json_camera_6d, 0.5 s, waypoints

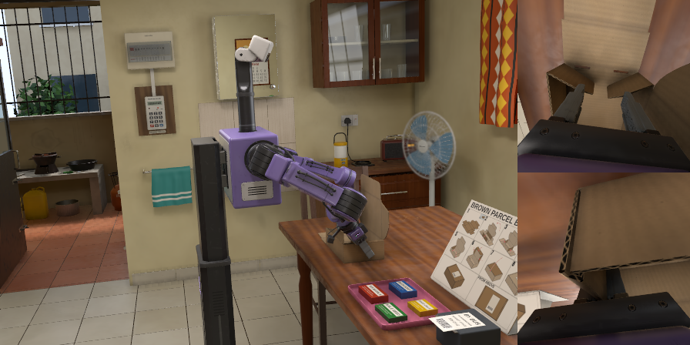R 418 307 2018, 58 79 19, -14 -13 98, 15. L 369 224 2214, 7 98 20, 99 -9 8, 62. Base. Camera 1476, -6 -98 -18
{"right": {"position": [0.418, 0.307, 2.018], "rotation": [-0.801, 0.597, -0.033, -0.140, -0.135, 0.981], "gripper": 0.015}, "left": {"position": [0.369, 0.224, 2.214], "rotation": [-0.099, -0.187, 0.977, 0.992, -0.091, 0.083], "gripper": 0.062}, "base": [0.000, 0.000, 0.000]}

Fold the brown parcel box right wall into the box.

{"right": {"position": [0.421, 0.307, 2.013], "rotation": [-0.797, 0.603, -0.035, -0.135, -0.122, 0.983], "gripper": 0.007}, "left": {"position": [0.370, 0.239, 2.216], "rotation": [-0.099, -0.174, 0.980, 0.994, -0.072, 0.087], "gripper": 0.061}, "base": [0.000, 0.000, 0.001]}
